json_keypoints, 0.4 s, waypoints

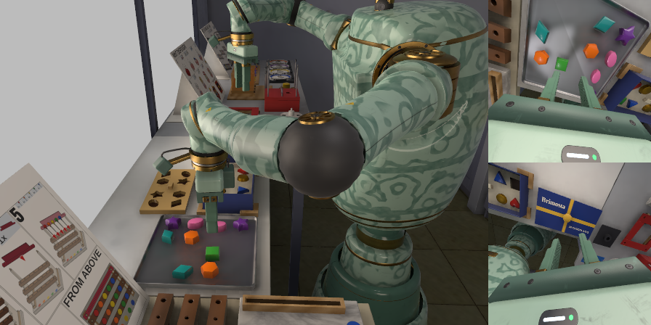R 380 -281 1072, 1 0 -100, 50 -87 0, 36. L 421 244 940, 0 -1 -100, 11 -99 1, 37. Base. Camera 332 873 1367, 4 -90 -43, -100 -3 -1
{"right": {"points": [379.3, -281.5, 1192.0, 366.1, -256.9, 1072.0, 393.7, -305.3, 1072.0]}, "left": {"points": [420.7, 245.1, 1059.9, 424.3, 216.0, 940.1, 418.2, 272.9, 939.7]}, "base": [0.0, 0.0, 0.000]}

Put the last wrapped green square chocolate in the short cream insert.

{"right": {"points": [379.8, -282.5, 1191.9, 366.6, -258.0, 1071.9, 394.2, -306.4, 1071.9]}, "left": {"points": [423.7, 264.3, 1027.9, 425.9, 236.0, 907.9, 423.2, 293.1, 908.0]}, "base": [-0.1, 0.0, 0.000]}
